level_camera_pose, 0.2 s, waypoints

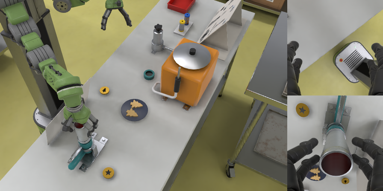R -237 993 595, 0 100 0, -96 0 29, 60, tips 18 -38 147, 18 38 147, -18 38 147, -18 -39 147. L -144 1049 1279, 7 87 -48, -92 -13 -36, 126, tips 18 74 147, 18 -74 147, -18 -74 147, -18 74 147. Base. Camera 1187, 0 80 61, 100 0 0
R441748399500600500404500529060t500500500i500500500m500500500r500500500 L464762570507587452408487464126t500500500i500500500m500500500r500500500 B500500500

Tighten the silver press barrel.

R441748399500600500401500512060m500501500
